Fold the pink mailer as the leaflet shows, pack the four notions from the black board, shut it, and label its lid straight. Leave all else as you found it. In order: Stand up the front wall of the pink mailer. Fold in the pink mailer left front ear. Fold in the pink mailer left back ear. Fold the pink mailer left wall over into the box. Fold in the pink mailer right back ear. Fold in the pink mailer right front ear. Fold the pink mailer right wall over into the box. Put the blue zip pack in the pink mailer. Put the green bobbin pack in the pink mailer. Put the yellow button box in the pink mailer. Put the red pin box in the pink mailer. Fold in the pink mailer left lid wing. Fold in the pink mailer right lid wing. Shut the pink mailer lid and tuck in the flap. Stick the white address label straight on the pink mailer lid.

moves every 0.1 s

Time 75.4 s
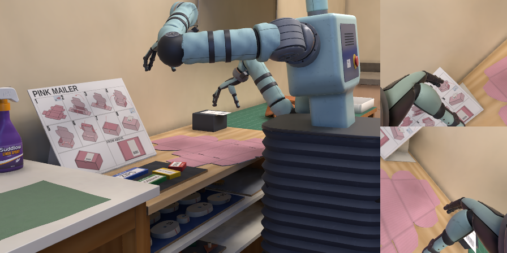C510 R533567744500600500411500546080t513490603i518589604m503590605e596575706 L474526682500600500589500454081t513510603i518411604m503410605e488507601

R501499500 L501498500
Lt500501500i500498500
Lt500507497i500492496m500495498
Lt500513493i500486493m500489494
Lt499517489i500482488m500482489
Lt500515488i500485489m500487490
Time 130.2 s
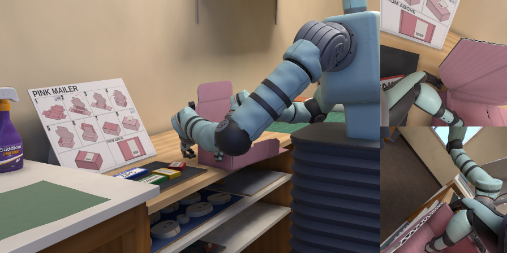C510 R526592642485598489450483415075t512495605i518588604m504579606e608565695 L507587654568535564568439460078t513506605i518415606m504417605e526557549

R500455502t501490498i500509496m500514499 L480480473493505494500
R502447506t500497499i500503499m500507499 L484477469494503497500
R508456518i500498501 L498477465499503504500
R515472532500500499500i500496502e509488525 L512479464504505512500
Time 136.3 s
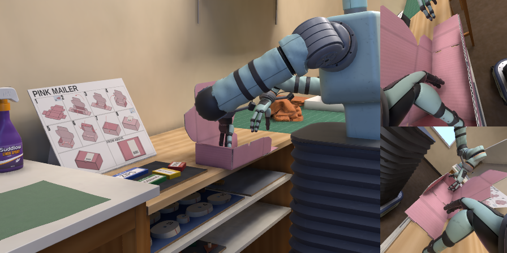C510 R565587723495600493440491421080t513490603i518589604m504589605e649547726 L528591657499591458512459410079t513507604i518415606m503415605e514542582

hold
hold
hold
R487504508501501500500 L500504501500502500500t500503499i500496499m500497500
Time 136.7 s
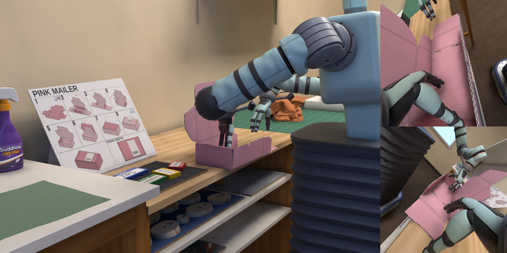C510 R565587723495600493440491421080t513490603i518589604m504589605e649547726 L528591657499591458512458410079t513507604i518415606m503415605e514542582

R473509517501502500500 L500511502500504500500m500496500
R468511518500502500500 L500516501t500503499
R469510515500502501500 L501516500
R474508503 L501513497
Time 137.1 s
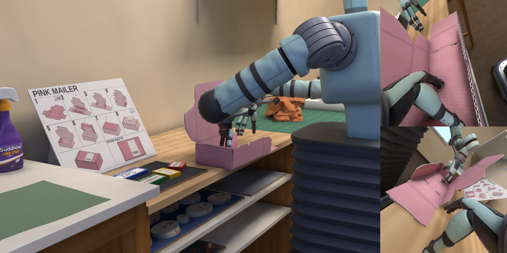C510 R552592731494600492438490422080t513490603i518589604m504589605e634548725 L528595658497592460509461408081t513510603i517415606m502416605e516544583

R478507490501501500500 Li500496499m501494500
R480505481 Li501495498m502493500
R486503475 Li501494498m503492500
R502501473 L500511497495500499500m503491499
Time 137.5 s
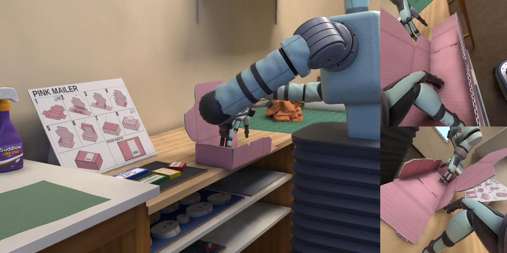C510 R545594722495600493437491423080t513490603i517589604m504589605e628550723 L528595658497593462509463408081t513510603i517415605m503416606e516545582

R517500472 Li501493498m503490499
R518498470501500502500 Li501492497m503489499
R511498467503500505500i501500500 Li501491497m503488499
R501499465506500508500e517517485 Lm503487498
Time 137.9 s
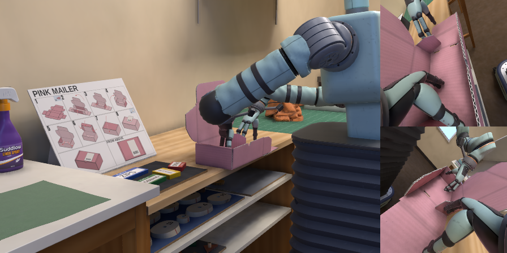C510 R551594710491600497437491423080t513490603i517588604m504589605e639555720 L528595658497593462509463408081t513510603i518415606m503416605e516545582

R492499467509500511500 Li501490496m503486498
R484499473510499512500 Li501489496m503485498
R479500480509499511500m500502500 Lm503485498
R478501489507500509500m500502500 Li501489496m503485498
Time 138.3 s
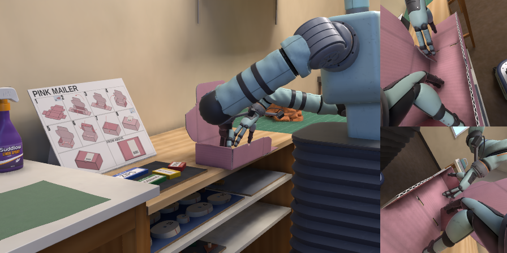C510 R545594698474596511439492421080t512490603i518588604m504588605e640562713 L528595658497593462509463408081t513510603i518414605m503414605e516545582

R481500496505500507500m500502500 Li501489495m503484497
R489500499m500502500 Lm503483497
R497499500500500500500 Li500489495
R504494500495500495500 Lm503482497
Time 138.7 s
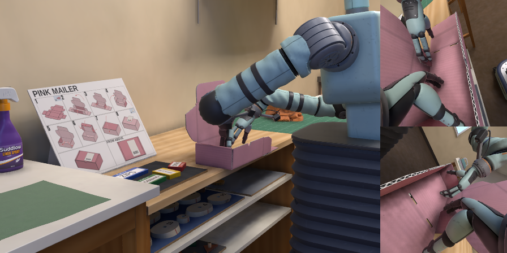C510 R540594696470594514439492421080t512490603i518588604m504589606e637564711 L528595658497593462509463408081t513510603i518412604m503414605e516545582

R509489500491500490500 Li500489496
R511487499489500487500 Li500490496m503481497
R512487499489500487500m499501499 Lm503480496
R515487502490500488500e500488512 Li500492496
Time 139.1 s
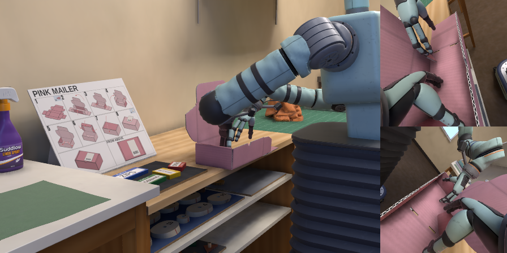C510 R546588695487599499438491422080t512490603i518588604m504590605e635558717 L528595658497593462509463408081t513510603i518409603m504414605e516545582

R521486504492500490500m499500499 Li500495498m503479496e505506504
R531484508495500494500 Li500499499
R539483512m500499500 L501511498i500502501m503477495
R544485509 Li500504501
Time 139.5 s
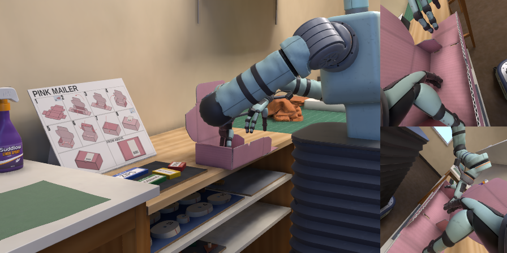C510 R561582698494600494437491423080t512490603i518588604m503590605e645552722 L528595658497593462509463408081t513510603i518409602m504415605e516546582

R545491503m501499501 Li499507503
R544500498e544493494 Li499509503m502475494
R539509494 Li499512504
R525522495 Li500513504
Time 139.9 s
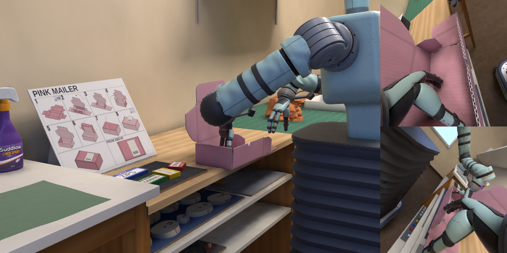C510 R578582697494600494437491423080t512490603i518588604m504589605e664549720 L528595658497593462509463408081t513510603i517409603m503415605e516546582

R510533499 Li500515504m503474494
R493528506 Li500515503m503474493
R479516511 Li500514503
R470507509e470509503 Li500500501m503474493
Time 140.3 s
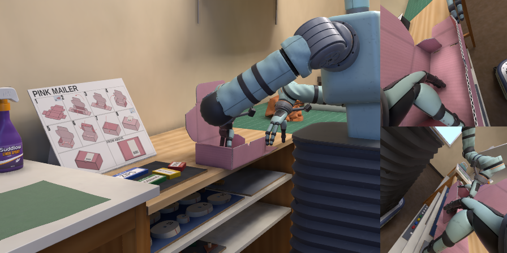C510 R574594699494600493437491423080t512490603i518588604m505588606e663554717 L528595658497592462509463408077t513510603i517425607m504414605e516546582

R466501504500500499500e466508503 Li501489498m503474493
R466498495499500498500m498501500 Li501487497
R469498486498501497500 Lm503473492
R475499478497501496500m498502499 Li500492498
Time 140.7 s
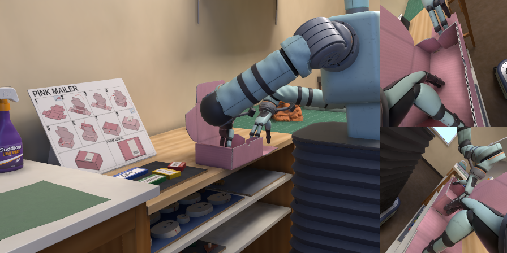C510 R561594695498600491437492423080t512490603i518587605m503588606e647557718 L528595658496592462509462408081t513510603i518417606m504413605e516545582

R483499473497500496500 Li500492497m502473492
R492500475497500497500m500500499 Li500491497
R499500481i500503499m501500500 Li500491497
R500500489498500499500 Li500492497
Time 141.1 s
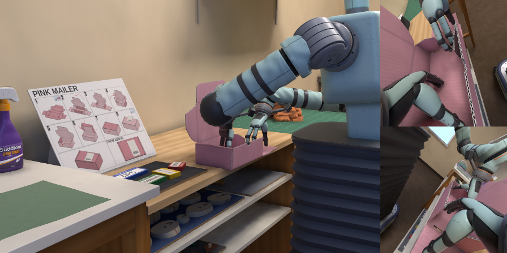C510 R558594685502599487436492423080t512490603i517588604m503589605e641559716 L528595658497593462509463408081t513510603i517413605m504413605e516545581

R500500497 Li501492497
Ri501502499 Li501493497
Li501493497
hold
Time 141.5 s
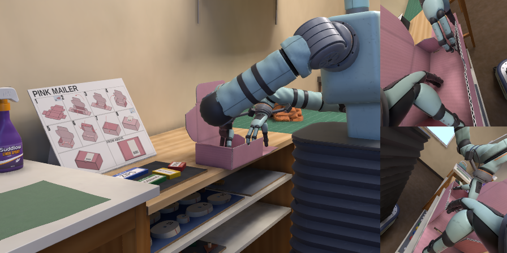C510 R558594684503599487436491423080t512490603i518589604m503589605e641559716 L528595658497593462509463408081t513510603i518410603m504413605e516545581

Li501497498m501474492
R499500502i501500500 Li501500500
R499501504i501498500 Li500502501
Ri500496501 Li500506503
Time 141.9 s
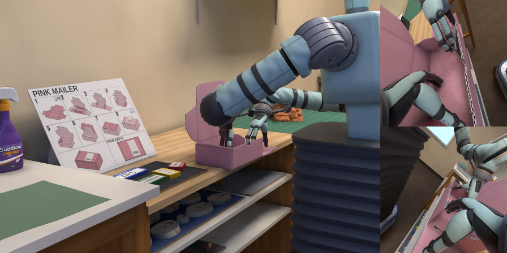C510 R558594685503599486436491423080t512490603i518588604m503589605e641559716 L528595658497593462509463408081t513510603i518409603m504413605e516545581

Ri500494502 Li500507503
Ri500493502 Li500509503
Ri500493502 Li500510503
Ri500494501 Li500511503m501474493
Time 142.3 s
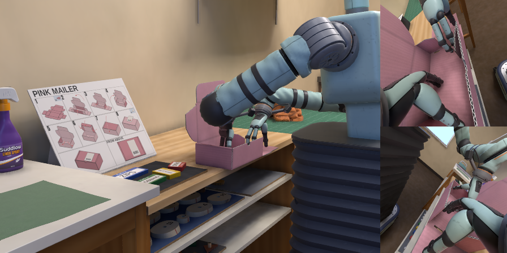C510 R558594685503599486436491423080t512490603i518581606m503589605e641559716 L528595658497593462509463408081t513510603i517411604m504413605e516546581

R499490504502501503500t500498499i500498501m500502499e503500500 Li501512503
R499472510505503507500t500493497i500508499m500507497e508495505
R510467514504509508500t500488494i500519494m500512493 Li501510502
R528474515500516506500t501484490i500524489m500516489 Li500502500
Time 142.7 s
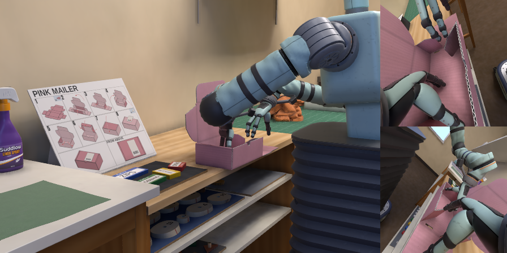C510 R561584690492599492430488430080t513482600i518592603m503598601e647557718 L528595658497593462509463408080t513510603i518423607m504412604e516546582

R543487512497520505500t500485489i500522487m500513491 Li500492498
R551500508497520505500t500489491i500514489m500511492e573499472 Li500489498
R551512505497519504500i500508492e571503456
R545522502497521504500t500498497 Li500494498m501475493
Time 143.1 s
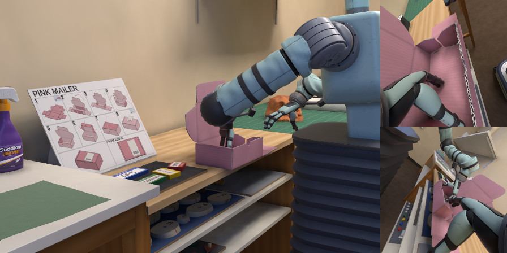C510 R582585693482598491413479455080t513469590i517609591m503610591e677556707 L528595658497593462509463408081t513510603i518414605m503412604e516546581

R534530499498523504500m500501499 Li500496498
R523537497498524505500 Li500496499m501476494
R513541496498522507500
R505543495498517511500e506510438 Lm502477494
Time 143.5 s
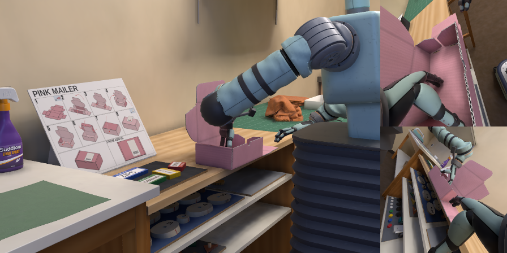C510 R591599692471596495406471484080t513469589i518610589m503611591e693560677 L528595658497593462509463408081t513510603i518410604m503411604e516546581

R499543494499511514500e500507458
R496543495499508516500e496506478 Li500501500m502478494
R492537500499507514500e489509487 Li500502501
R487526506500505509500e481514490 Lm502478495
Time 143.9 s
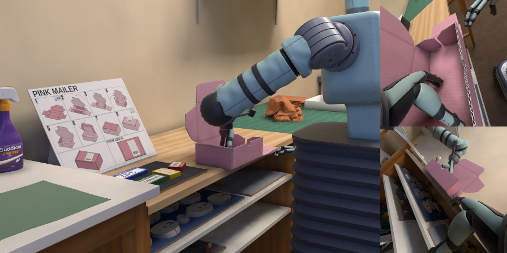C510 R588617691448585498415448498080t513469589i518610589m503611591e691564665 L528595658496593462509463408081t513510603i518410604m503411604e516546581

R481514511500502505500e479515499 Lm502478495
R476504516500501502500e481512514 Lm502479495
R479499514
R490499508
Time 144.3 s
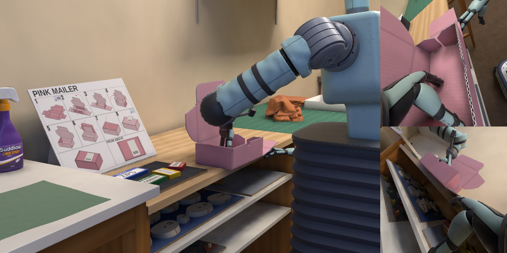C510 R580619695445583499417445499080t513469589i518610589m504610591e682569668 L528595658496593462509463408081t513510603i518411604m503412604e516546582

hold
hold
Lm502479496
R499491502t500505505i500494505m499494504
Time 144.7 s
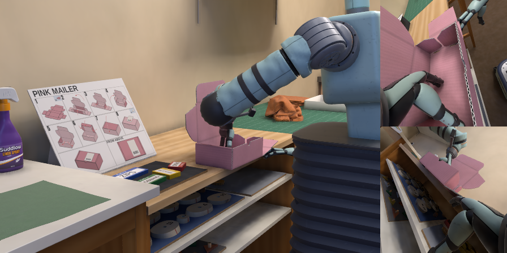C510 R579619696445584499416445499080t513469589i518610589m504610591e682569668 L528595658496593462509463408081t513510603i518411604m503412605e516546582

R499475505t500510509i500488509m500489509 Lm502480496
R498464505t500511509i500488509m500488509
R497462504t500509506i500488508m500488508e511490514
R494462502500499500500i500489507m500487506e505495508
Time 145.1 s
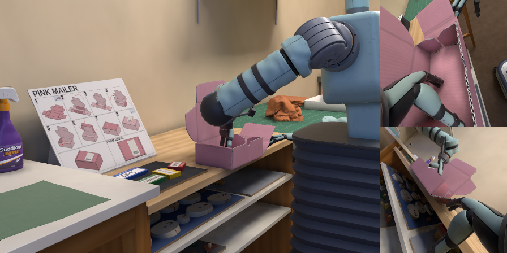C510 R579606698445584499416445499080t513479598i517598599m504597601e687565675 L528595658496593462509463408081t513510603i518411604m503412605e516545582

R489462500500497501500t500504502i500489506m500488504e499499508
R485467499500494504500t500505503i500488505m500489502
R483475499501491508500t500506503i500488502m500489500
R483483499504489511500t500507504i501491501m500488500
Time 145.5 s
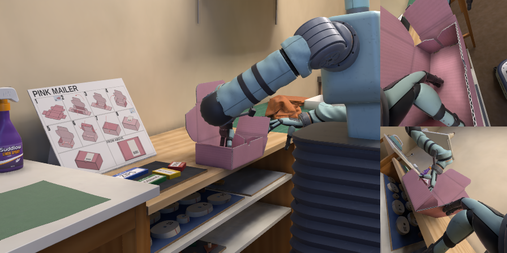C510 R573591697439579495422439489080t513486602i517580606m504581605e686564682 L528595658496593462509463408081t513510603i518411604m503412605e516546582

R482489500505487515500t500508503i501490499m500489500e485507511
R481493501505485517500t500511502i501497499m500495500e475516497
R480494501506485518500t500510501i500497499m500497500
R480494501506485518500t500511501i500499500
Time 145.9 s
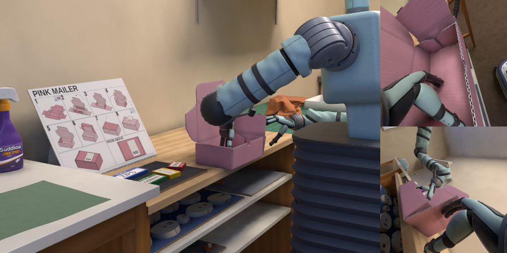C510 R564587696423562486445423467062t513498604i518572605m504573605e677569683 L528595658496593462509463408081t513510603i518411604m503412605e516545582

R480494501505485517500t500504500
R478494500504486515500t500512501i500493500m500495500
R476496498503487512500t501525499i500485499m500491499
R473498495501488506500t502535495i500480497m500488498
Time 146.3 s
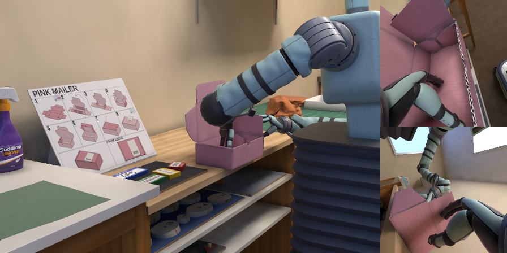C510 R555584695415545471471416454036t513515605i517561605m504567605e661574687 L528595658496593462509463408081t513510603i518411604m503412605e516545582

R470500492498490499500t500498499i500508500m500503500
R474501492500492493500t499486500i500518501
R482503492506493488500i501528503
R486505492512494484500i501526501
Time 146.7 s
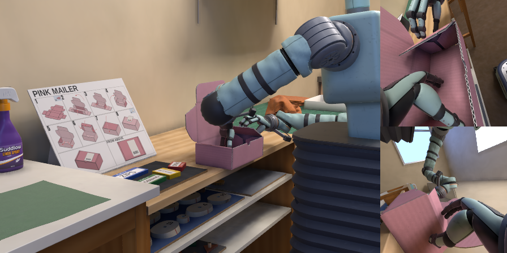C510 R547585692424553463470420449048t513510604i517571605m504570605e651572695 L528595658496592462509463408081t513510603i518411604m503413605e516545582

R491504494514494482500i501513499 Lm503478495
R494505496515495482500i501506499
R495506496516496483500i500495501
R496507496517497483500i500490501m500500501
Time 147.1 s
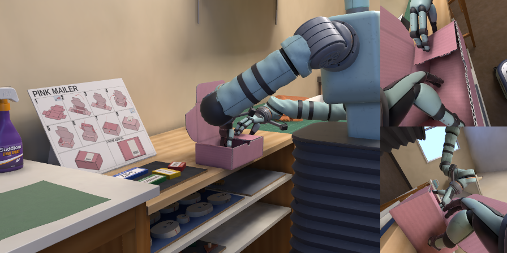C510 R544589690446581475455448428057t512507604i518580605m503572605e648565709 L528595658496593462509463408081t513510603i518411604m504412605e516545582

R496507496518498483500i500490501
R496505497513499487500
R498502499506499494500i500496500
hold
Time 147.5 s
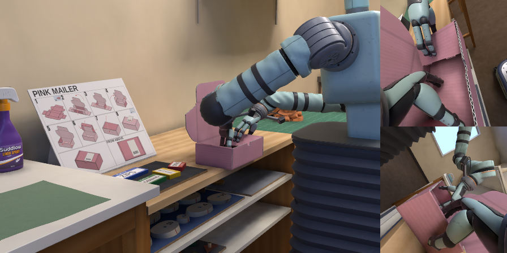C510 R543591689459590488450467420053t512507604i518573605m503572606e643558716 L528595658496593463509463408081t513510603i518411604m504412605e516545582

Ri500497500
Lm501478495
R499501501501500500500t500505500i500498500m500495499 L501504497
R499502502503501501500i500499500 L501491497
R499503502505501501500t500505500m500495499 L500486499
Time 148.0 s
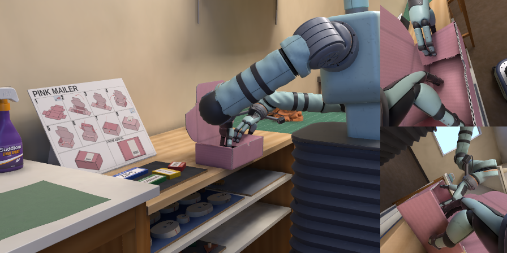C510 R543591689458590490450468420049t513510604i518573605m503570605e643559716 L528594657497592461509461408081t513510603i518411604m504398603e516544582

R500502502507501501500t500504500m500501500 L500490500m500501500
R500501501507501500500t500504500 L502495499m499515504
R500501500507501500500t500504500 Lm499518504
R500502501507500500500t500504500
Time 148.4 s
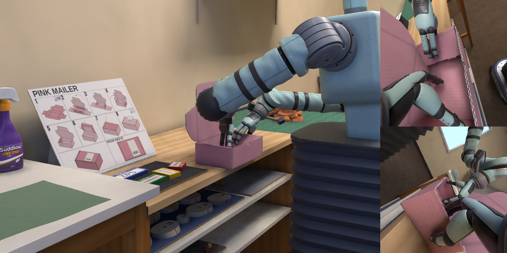C510 R543592691457591500449476418046t513513604i518573605m503570605e643558717 L528591658498591458509459409081t513510603i518411604m504405604e515542583

R499503501507500500500t500505499i500494500m500498500 Lm499506501
R499504501508501499500t500505499 L500489499
R499503501509501499500i500493501m500497500 L500471499
R499502502508500500500t501504500i500494501m500497500 L500461498m500501500
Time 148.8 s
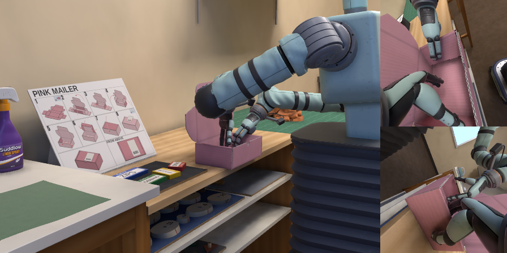C510 R542594692458590511448486416039t513517604i518570605m503569605e643558717 L528585658498591458508459409081t513510603i518411604m503411605e513539583

R500501502505500501500t501504500i500495500 L498460497500502500500
R500501502504500502500t501504500i500495500m500498500 L495468492499506500500
R500501502504500503500t500504500i500495500m500498500 L489482483499510500500
R500501502504499503500t500506499i500494499m500497499 L485492477499514500500
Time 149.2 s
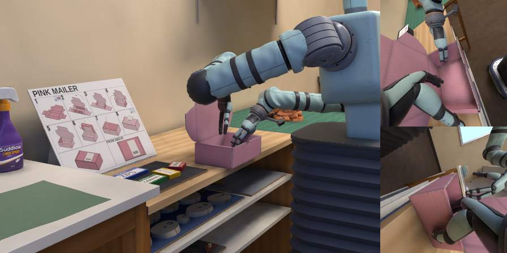C510 R542594693456588516449490415034t513520604i518568605m503566605e643559716 L526573655494591458503458409081t513510603i518411604m503411605e508531581

R500501502504499502500t500507499i500493499m500496500 L483497475499516500500e496503476
R500501502505500502500t501508499i500493499 L482498474498517501500e497504476
R500500502505499503500t501508498i500492499m500497500 L483498474498517501500
R500500502504499502500t501509498i500491499m500496499 L485501478499514500500
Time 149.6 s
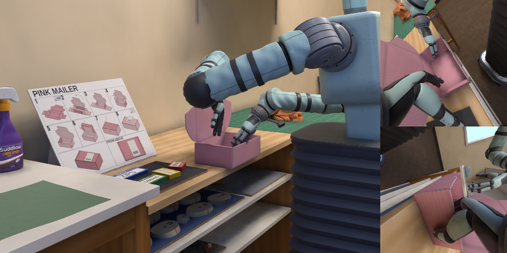C510 R542595695452585522450494413026t513524603i518564605m504562605e644560716 L517571643482590460478457413081t513510603i518411604m503411605e506532569

R500500502505499502500t501509498i499491499m500496499 L489507484499510500500
R500500502506498502500t501509498i499491499m500496500 L495508491499506501500
R500500502506498501500t502510497i499491498m500496499 L499504496
R500500502504499501500t502511497i500489498
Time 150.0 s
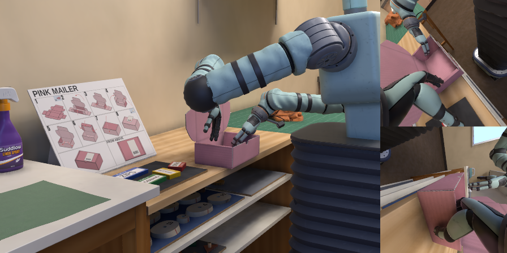C510 R541595696449582528453500412020t513527603i517561605m503559604e644560716 L514574638477590462469456416081t513510603i518411604m503411605e507533565

R500500501502499500500t502513496i500488497m500496499
Rt501514495
Rt501515495i500487497m500496499
Rt501516495i500486497m500495499
